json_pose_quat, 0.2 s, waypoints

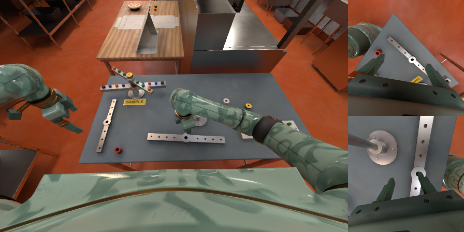R 361 -69 88, 4 -15 -99, -97 -24 0, 62. L 354 394 187, 0 -2 -100, 87 50 0, 110. Base. Camera 102 -1 617, 51 -1 -86, -3 -100 0
{"right": {"position": [0.361, -0.069, 0.088], "rotation": [0.045, 0.785, -0.614, 0.061], "gripper": 0.062}, "left": {"position": [0.354, 0.394, 0.187], "rotation": [0.006, 0.500, 0.866, -0.006], "gripper": 0.110}, "base": [0.000, 0.000, 0.000]}

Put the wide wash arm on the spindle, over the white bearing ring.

{"right": {"position": [0.346, -0.053, 0.082], "rotation": [0.027, 0.741, -0.671, 0.030]}, "left": {"position": [0.354, 0.395, 0.187]}, "base": [0.000, 0.001, 0.000]}
